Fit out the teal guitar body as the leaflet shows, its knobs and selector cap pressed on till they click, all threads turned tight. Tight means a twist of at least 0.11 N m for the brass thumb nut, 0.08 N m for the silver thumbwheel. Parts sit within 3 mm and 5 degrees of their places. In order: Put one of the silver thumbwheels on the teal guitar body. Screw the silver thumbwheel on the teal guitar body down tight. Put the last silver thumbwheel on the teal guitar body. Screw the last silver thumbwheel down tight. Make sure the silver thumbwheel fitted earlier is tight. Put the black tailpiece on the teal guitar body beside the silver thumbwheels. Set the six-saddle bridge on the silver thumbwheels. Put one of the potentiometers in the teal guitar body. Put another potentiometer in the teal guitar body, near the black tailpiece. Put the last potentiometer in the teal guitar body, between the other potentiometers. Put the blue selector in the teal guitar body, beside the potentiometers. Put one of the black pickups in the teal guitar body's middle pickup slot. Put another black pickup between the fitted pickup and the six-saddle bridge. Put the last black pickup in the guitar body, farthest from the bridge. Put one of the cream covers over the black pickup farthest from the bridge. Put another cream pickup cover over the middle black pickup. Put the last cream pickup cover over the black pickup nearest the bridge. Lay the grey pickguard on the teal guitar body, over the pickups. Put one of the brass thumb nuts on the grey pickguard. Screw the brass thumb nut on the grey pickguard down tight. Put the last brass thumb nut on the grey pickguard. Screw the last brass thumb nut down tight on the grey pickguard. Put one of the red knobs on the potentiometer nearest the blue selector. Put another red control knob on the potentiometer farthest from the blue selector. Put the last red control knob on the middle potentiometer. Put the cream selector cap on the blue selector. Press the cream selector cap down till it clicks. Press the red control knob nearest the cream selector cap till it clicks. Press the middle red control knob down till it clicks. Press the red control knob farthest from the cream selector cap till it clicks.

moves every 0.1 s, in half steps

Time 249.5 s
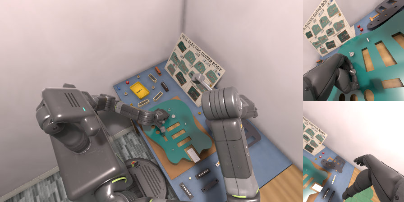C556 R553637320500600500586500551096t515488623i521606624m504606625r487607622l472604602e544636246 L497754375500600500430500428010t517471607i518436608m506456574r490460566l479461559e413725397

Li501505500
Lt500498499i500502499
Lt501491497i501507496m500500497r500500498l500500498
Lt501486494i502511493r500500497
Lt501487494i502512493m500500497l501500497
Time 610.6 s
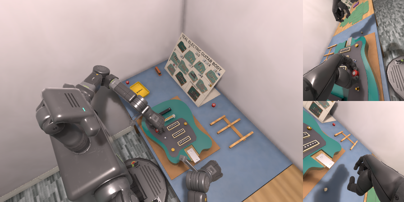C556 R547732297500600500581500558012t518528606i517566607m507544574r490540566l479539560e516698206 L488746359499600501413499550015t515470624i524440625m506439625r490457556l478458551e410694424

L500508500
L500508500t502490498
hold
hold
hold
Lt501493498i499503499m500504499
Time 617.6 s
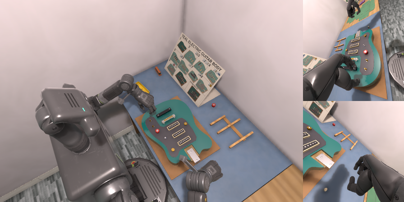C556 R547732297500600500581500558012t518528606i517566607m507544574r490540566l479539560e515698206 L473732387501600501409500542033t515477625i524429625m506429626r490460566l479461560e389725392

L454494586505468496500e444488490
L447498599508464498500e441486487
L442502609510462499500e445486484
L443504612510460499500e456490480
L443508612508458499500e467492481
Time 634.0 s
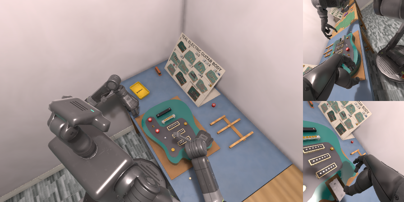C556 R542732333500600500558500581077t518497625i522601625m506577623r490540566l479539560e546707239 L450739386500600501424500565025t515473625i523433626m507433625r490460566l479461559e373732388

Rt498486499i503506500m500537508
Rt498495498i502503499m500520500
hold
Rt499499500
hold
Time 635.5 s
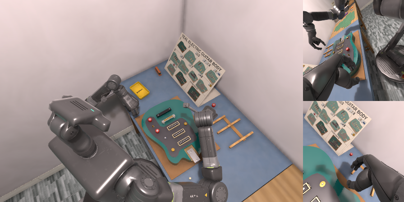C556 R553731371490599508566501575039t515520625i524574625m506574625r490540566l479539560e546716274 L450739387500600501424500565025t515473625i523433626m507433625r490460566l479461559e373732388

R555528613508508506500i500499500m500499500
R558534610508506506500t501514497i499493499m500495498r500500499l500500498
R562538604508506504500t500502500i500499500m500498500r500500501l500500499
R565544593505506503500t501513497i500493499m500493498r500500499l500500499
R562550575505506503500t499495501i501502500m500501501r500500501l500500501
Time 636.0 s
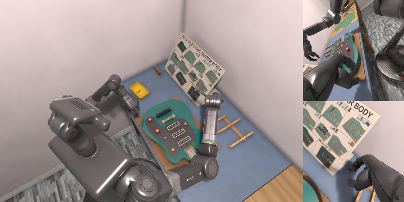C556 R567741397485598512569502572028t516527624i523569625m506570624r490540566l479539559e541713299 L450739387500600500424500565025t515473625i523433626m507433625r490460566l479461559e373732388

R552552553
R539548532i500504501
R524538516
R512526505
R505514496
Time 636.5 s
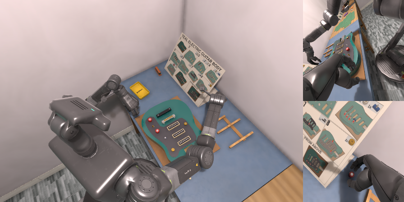C556 R576752406485598514570501571034t515523624i524572626m506571625r490540566l479539560e537709309 L450739387500600500424500565025t515473625i523433626m507433625r490460566l479461559e373732387

R501504496502502499500
hold
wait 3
R499496496
R499494496
hold
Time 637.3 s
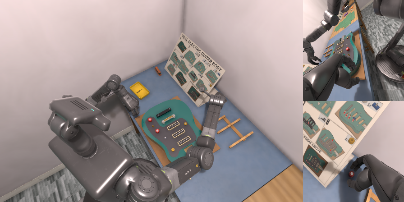C556 R576752406485598514571500571034t515523624i524571626m506571625r490540566l479539560e537710308 L450739387500600500424500565025t515473625i523433626m507433625r490460566l479461559e373732387

hold
hold
R504498499
R509500501
R514502504
R516506503
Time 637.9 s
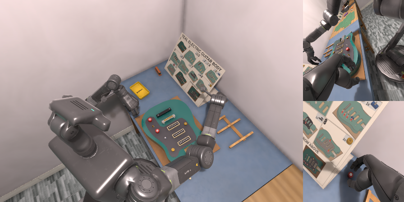C556 R578753406485598514571500571034t515523624i524571626m506571625r490540566l479539560e537709310 L450739387500600500424500565025t515473625i523433626m507433625r490460566l479461559e373732388

R514510504
R509516503
R507522502
R504528501
R502524499
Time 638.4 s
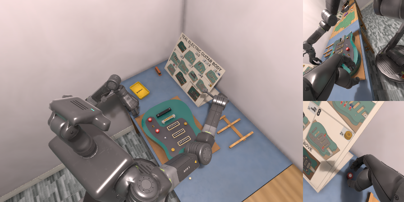C556 R581758408485598514571501571034t515523624i524571626m506571625r490540566l479539560e536707313 L450739387500600500424500565025t515473625i523433626m507433625r490460566l479461559e373732388

R499520498
R499514498
R499508498
R499502498
hold
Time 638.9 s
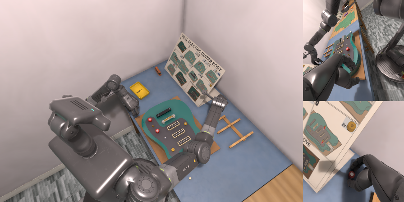C556 R581762408485598514571500571034t515523624i524571626m506571625r490540566l479539560e535708314 L450739387500600500424500565025t515473625i523433626m507433625r490460566l479461559e373732387

hold
hold
Rt500505500i500494500m500495500
hold
Rt500505500i500494500m500495500
Rt500504500i500494500m500495500
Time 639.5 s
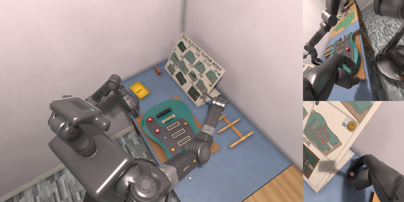C556 R581762408485598514571500571023t515528624i524565626m506566625r490540566l479539560e535708314 L450739387500600500424500565025t515473625i523433626m507433625r490460566l479461559e373732387

Rt500504500i500494500m500495500
Rt500504500i500494500m500495500
Rt500499500i500499499m500495500
Rt501502499i500497499m500499499
Rt501509498i499495499m500498499r500500498l500500499
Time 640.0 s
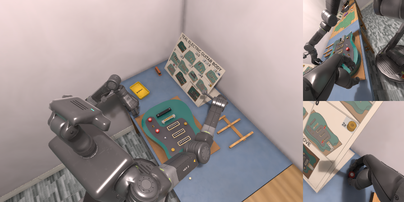C556 R581762408485598514571500571018t515528624i524561625m506561625r490540566l479539560e535708314 L450739387500600500424500565025t515473625i523433626m507433625r490460566l479461559e373732387

Rt501515496i499493498m500497498r500500497l501500497
R499488498t501512497i499494498
R499474496i499493498m500495498r500500497
R496460495r500500497l501500497
R491452492
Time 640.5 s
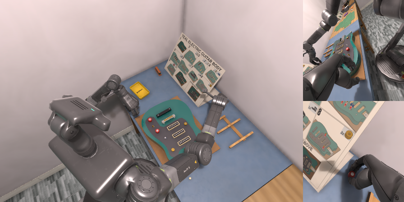C556 R580756407485598515571500571016t514530624i524561626m507562625r490540562l479539555e536708312 L450739387500600500424500565025t515473625i523433626m507433625r490460566l479461559e373732387

R486448490m499495498r500500497e518498477
R481446487r500500497l500500498e519498475
R476442484t502511497l500500498
R471442482t502513497i498492498m500494498r500501497l500501498
R469442481t502514496i498491497
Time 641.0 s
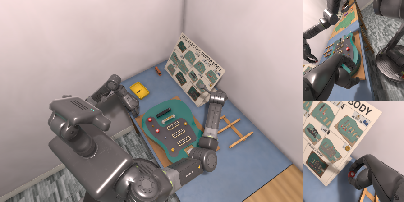C556 R575743404485598515571500571015t515531624i524561626m506561625r491540558l479539553e540708306 L450739387500600500424500565025t515473625i523433626m507433625r490460566l479461559e373732387

R466442479l500501499
R463440476m500494497r499501499l500501499
R461438475
R461442477
R466446479r500501499l500501499
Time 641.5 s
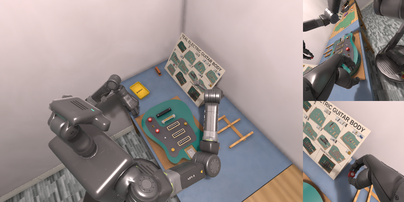C556 R565728398485598515571500571015t515531624i524560626m506561625r490541557l479541551e543709301 L450739387500600500424500565025t515473625i523433626m507433625r490460566l479461559e373732388

R469454482500498500500
R466464486500496500500
R452478482500496500500
R433486473498494501500
R411492465498490501500e498518482
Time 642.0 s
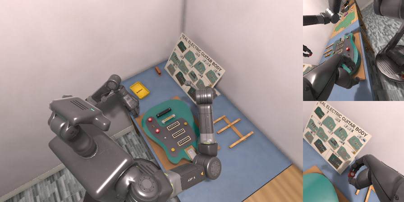C556 R551720393485598514568500573015t515531624i524560626m506561625r490542556l478542550e543710299 L450739387500600500424500565025t515473625i523433626m507433625r490460566l479461559e373732388

R393496461499488503500e496522480
R383502455499488503500
R378506453498488501500
R376510453498488501500
R377512455499488503500
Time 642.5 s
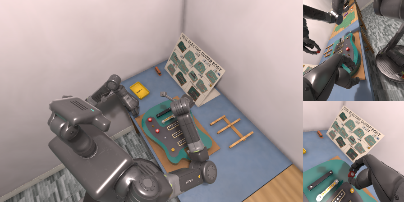C556 R519721381483598512560501580015t515531624i524560626m506561625r490542556l478542550e540717295 L450739387500600500424500565025t515473625i523433626m507433625r490460566l479461559e373732388

R379518457499488503500
R379522455499488503500
R384528457498488501500
R393534461500490500500
R414542467501492502500e467530496
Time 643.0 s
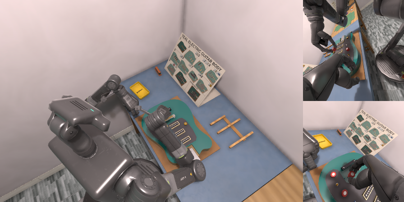C556 R489729370482598510552501586015t515531624i524560626m506561625r490542556l478542550e530727297 L450739387500600500424500565025t515473625i523433626m507433625r490460566l479461559e373732388

R438550476499494503500e476526484
R464548484498496501500
R485538492
R497526497
R502510499
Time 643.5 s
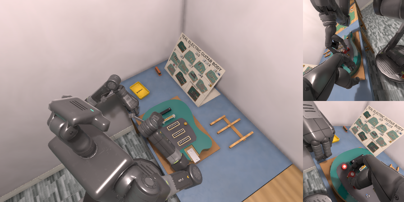C556 R481739367481598509550502587015t515531624i524560626m506561625r490542556l478542550e526732292 L450739387500600500424500565025t515473625i523433626m507433625r490460566l479461559e373732388

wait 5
R502500499
hold
R502500499
hold
hold
R502508499
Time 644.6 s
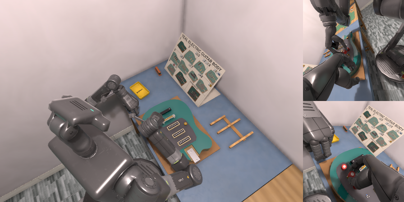C556 R482740367481598509550502587015t515531624i524560626m506561625r490542556l478542550e526732292 L450739387500600500424500565025t515473625i523433626m507433625r490460566l479461559e373732388

R504518499502500499500
R502520499
R502516499
R502510499
R501508497
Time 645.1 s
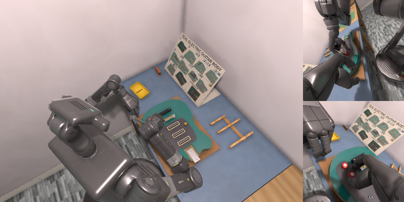C556 R482744368482598509550501587015t515531624i524560626m506561625r490542556l478542550e526733289 L450739387500600500424500565025t515473625i523433626m507433625r490460566l479461559e373732388

R499506498
R500506500
R502504499
R502504499
Rt503514496m500495499r500501500
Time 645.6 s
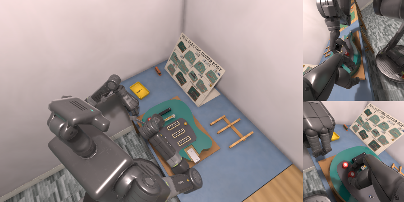C556 R482745368482598510550501587015t515530624i524560626m506561624r490542556l478542550e526733288 L450739387500600500424500565025t515473625i523433626m507433625r490460566l479461559e373732388

hold
R501502497
hold
hold
hold
R499504498
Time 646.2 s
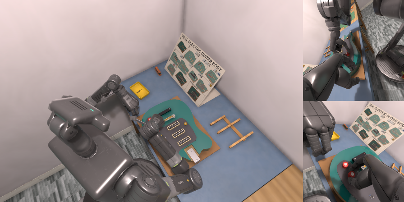C556 R482746368482598509550501587015t515531624i524560626m507561625r490543556l478542550e526733288 L450739387500600500424500565025t515473625i523433626m507433625r490460566l479461559e373732388

R501508497
R501506497
R500502500
R500502500
hold
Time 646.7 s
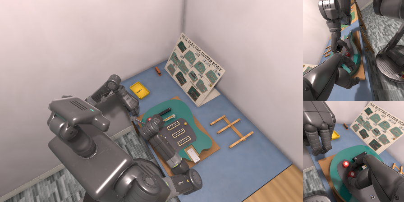C556 R482747368482598509550501587015t515531624i524560626m507561625r490543556l478542550e525734287 L450739387500600500424500565025t515473625i523433626m507433625r490460566l479461559e373732388

hold
hold
R501498497t501507499i499495499m500497499
Rt500501500i500499500m500499500
Rt500499500i500501500m500501500
Rt500498500i500501500m500502500
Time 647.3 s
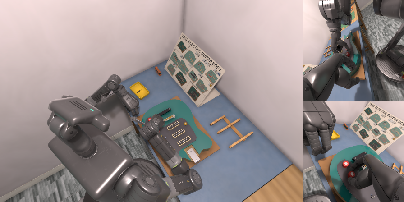C556 R482747368482598509550501587018t515529625i524562626m507562626r490543556l478542550e526734287 L450739387500600500424500565025t515473625i523433626m507433625r490460566l479461559e373732388

Rt500498500i500502500m500503500
Rt500498500i500503500m500503500
Rt500497500i500504500m500503500
Rt500499500i499505500m500503500r500499502l500499502
Ri499503499r500499504l500499503
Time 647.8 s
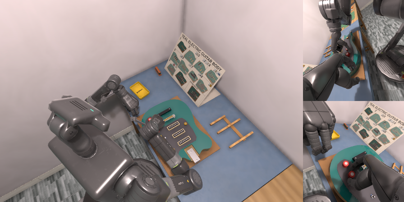C556 R482747367482598509550501587025t515526625i524566626m507566626r490543556l478542551e525734287 L450739387500600500424500565025t515473625i523433626m507433625r490460566l479461559e373732388

Ri499501499r500497505l501498506
Rr500499506l500499504
hold
R500496500r500501503l500500502
Rr500500502
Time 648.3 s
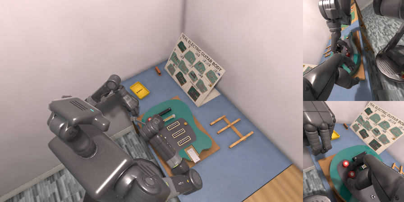C556 R482747367482598509550501587026t515527625i523567625m507567626r490541564l478540556e525734287 L450739387500600500424500565025t515473625i523433626m507433625r490460566l479461559e373732388

R502494499r500500502
R502492499l500500502
R503488497500498500500r500499501
R505482494500496500500
R510478486499488498500
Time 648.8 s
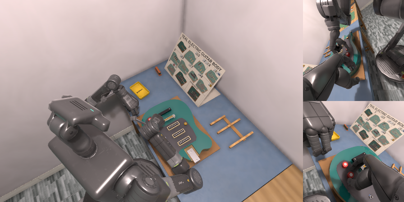C556 R482745367482598509548501587026t515527625i523567625m507567626r490540566l478540559e526733288 L450739387500600500424500565025t515473625i523433626m507433625r490460566l479461559e373732388

R519472473499474498500l501499501
R530472457499460496500
R541478443499446496500e573448426
R546484433499436496500e579434404
R550488427499430496500
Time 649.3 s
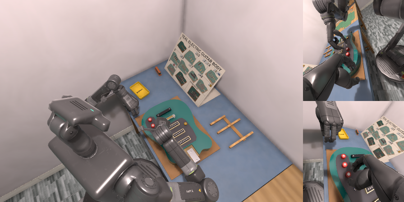C556 R491739355483599501510501599026t515527625i523567625m507567626r490540566l479539560e541722273 L450739387500600500424500565025t515473625i523433626m507433625r490460566l479461559e373732388

R551492423500428494500
R551494423503428495500
R552496425503428495500
R550500425503428495500
R552502425503428497500
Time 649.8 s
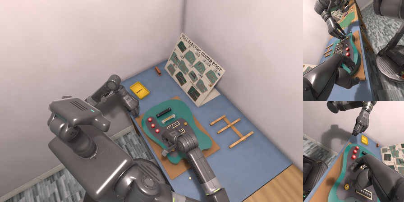C556 R504738334492599494446501584026t515527625i523567625m507567626r490540566l479539560e551702247 L450739386500600500424500565025t515473625i523433626m507433625r490460566l479461559e373732388

R552504425503428497500
R552506425503426497500
R551508423504426499500
R551512423506426498500
R551516423506426498500
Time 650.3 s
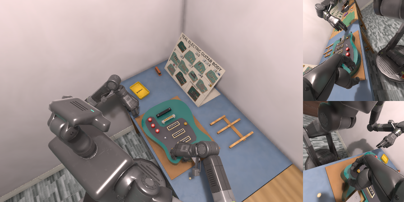C556 R517739316498600495408500539026t515527625i523567625m507567626r490540566l479539560e551691235 L450739386500600500424500565025t515473625i523433626m507433625r490460566l479461559e373732388

R550520425504430499500
R545524431502436499500
R538530440502444499500
R530536455502458499500
R519536473500474500500
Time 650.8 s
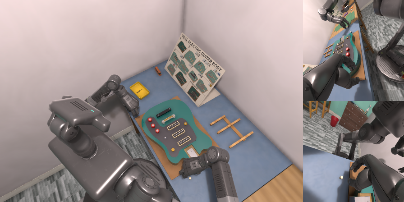C556 R529747297500600500402500480026t515527625i523567625m507567626r490540566l479539560e550689231 L450739386500600501424500565025t515473625i523433626m507433625r490460566l479461559e373732388

R508530487499486498500
R501522497
R498510501
R498502501498500501500
R500498500
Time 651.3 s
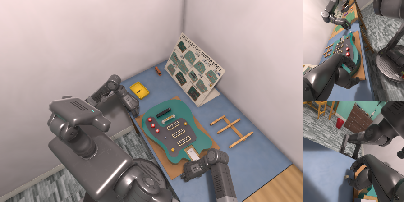C556 R530752295500600500403500474026t515527625i523567625m507567626r490540566l479539560e549690231 L450739386500600501424500565025t515473625i523433626m507433625r490460566l479461559e373732388

hold
R501504502t500501500i500499500m500498500
R499516503
R499526503
R499530503
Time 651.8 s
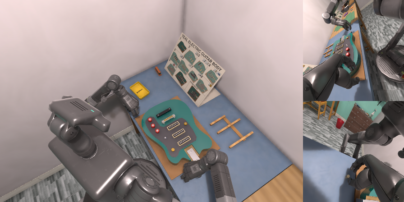C556 R530754295500600500403500474024t515527625i523566625m507566626r490540566l479539560e549692232 L450739386500600501424500565025t515473625i523433626m507433625r490460566l479461559e373732388

R497530503
R497528503
R499522503
R501514502
hold
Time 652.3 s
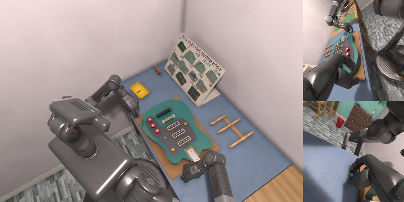C556 R530762296500600500403500474023t515527625i523566625m507565626r490540566l479539560e549695233 L450739386500600501424500565025t515473625i523433626m507433625r490460566l479461559e373732388

R498500501
hold
hold
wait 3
R499500503
hold
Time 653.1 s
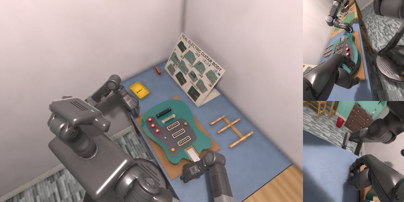C556 R530762296500600500403500474023t515527625i523566625m507565626r490540566l479539560e549695233 L450739386500600501424500565025t515473625i523433626m507433625r490460566l479461559e373732388

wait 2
Rt500505500i500495500m500494500
hold
Rt500505500i500495500m500494500
Rt500505500i500495500m500494499
Rt500505500i500495500m500494500
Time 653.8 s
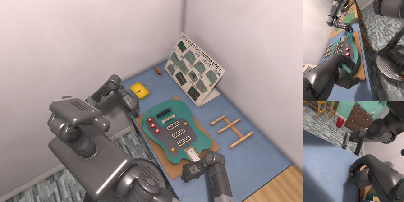C556 R530762296500600500403500474013t515532625i523561625m507559626r490540566l479539560e549695233 L450739386500600501424500565025t515473625i523433626m507433625r490460566l479461559e373732388

Rt500505500i500495500m500494500
Rt500505500i500495500m500495500
Rt500503499i500499499m499498499
Rt500507498i500498499m499497498r500501499l500500499
Rt501510496i499497498m499496497r500500497l500500497
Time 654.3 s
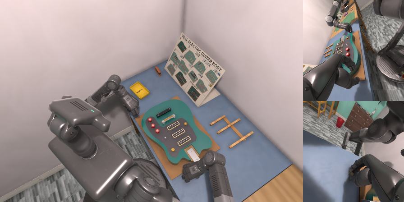C556 R530762296500600500403500474005t515536625i524557625m506554626r490540566l479539560e549695233 L450739386500600501424500565025t515473625i523433626m507433625r490460566l479461559e373732388

R499488503i499496499m500497498l501500497
R499472503t501509497i499494498m500496498r500500497
R496452508500502500500i499493498m500497499r500500497l501501497
R489436518500508500500
R478432536500516500500t500508498r500500497
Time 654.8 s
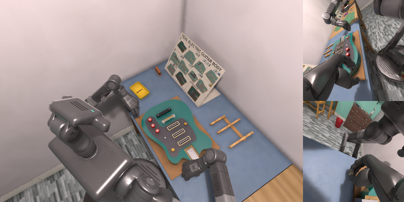C556 R529753298500600500403500476002t515538624i524557625m506553625r491540561l479540555e550693233 L450739386500600501424500565025t515473625i523433626m507433625r490460566l479461559e373732388

R465436561501526502500t500505499i499495499m500498500r500500497l500500498
R453446582501534502500r499501498
R445458597499540503500t501507498m500498499l500501499
R439470605499544503500t501507498r499502499l500501499e510536572
R438480608501546502500t501508498
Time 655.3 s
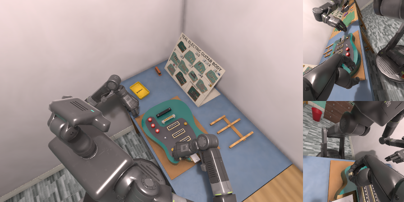C556 R518741317499600500400499504003t515537625i524556626m506553625r490541559l479540553e552700247 L450739386500600501424500565025t515473625i523433626m507433625r490460566l479461559e373732388

R438488604501546502500t501509497i498495498
R441494598501544502500m500497499r500501499l500501499
R446498588503538501500i498494497r500501498
R458504572503532501500l500501499
R471510553502524499500l500500499
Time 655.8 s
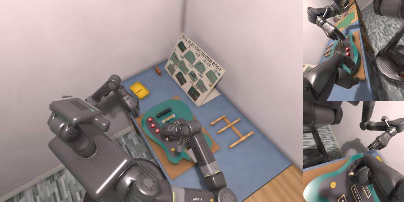C556 R502739345497600501410497543002t515537624i524557625m506553625r490542557l478542552e551709266 L450739387500600500424500565025t515473625i523433626m507433625r490460566l479461559e373732388

R481514533502514499500
R490514516502508499500t502508498i499495499m500498499
Rt502506498m500499499r500500501l501500501
hold
Rt501506498l501499501
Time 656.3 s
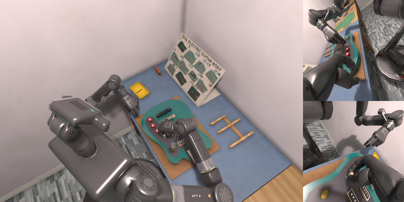C556 R499741349498600501413497550003t515537624i524557626m506553625r490542557l478542552e549711269 L450739387500600500424500565025t515473625i523433626m507433625r490460566l479461559e373732388

Rr500500501
hold
hold
hold
R501498497
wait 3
